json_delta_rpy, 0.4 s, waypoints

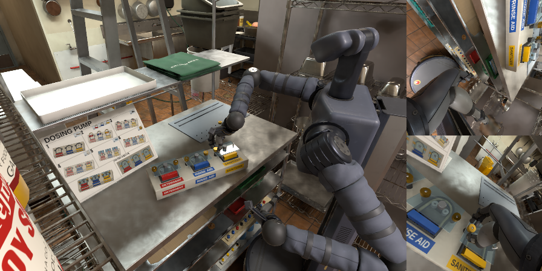R 480 2 104, 0 0 -100, 83 -56 0, 24, tips 15 28 125, 24 68 125, 6 66 125, -10 43 57, -22 41 52. L 193 176 51, -13 -99 -5, -51 3 86, 96, tips 15 12 123, 21 -106 124, 4 -106 125, -13 -107 122, -28 -104 102. Base. Camera 169 838 771, 34 -76 -56, -92 -40 -1

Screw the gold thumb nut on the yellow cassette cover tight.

{"right": {"position": {"x": 0.0, "y": 1.4, "z": -0.1}, "grip": 0.31, "thumb": {"thumb_x": 0.1, "thumb_y": -3.8, "thumb_z": 0.0}, "index": {"index_x": 0.0, "index_y": 0.3, "index_z": 0.0}, "middle": {"middle_x": 1.0, "middle_y": 3.0, "middle_z": 0.0}, "ring": {"ring_x": 0.1, "ring_y": -1.6, "ring_z": 5.8}, "little": {"little_x": 0.0, "little_y": -2.0, "little_z": 6.0}}, "left": {"position": {"x": 0.0, "y": -0.1, "z": 0.0}}}
